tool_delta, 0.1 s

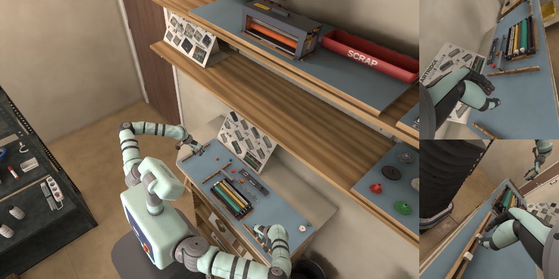R 209 1360 546, 1 100 0, -63 1 78, 9, tips 13 24 105, 13 54 105, 6 37 62. L -111 1267 1023, 1 100 0, -99 1 11, 18, tips 13 -24 105, 18 -55 105, 3 -54 105. Base. Camera 1418, -2 74 67, 100 3 0

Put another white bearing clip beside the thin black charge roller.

R500500502500500500499t501500500i499501500m500500499 L500500500500500500499t500501500m500500499 B500500500
